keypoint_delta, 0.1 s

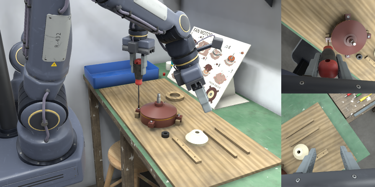R 173 344 711, 44 90 -3, -8 1 -100, 52. L -10 363 1026, 0 100 0, 85 0 -53, 33. Base. Camera 568, 0 41 91, 100 0 0

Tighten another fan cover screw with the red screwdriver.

R500500500500500500500500500 L499503501467499509536499490 B500500500
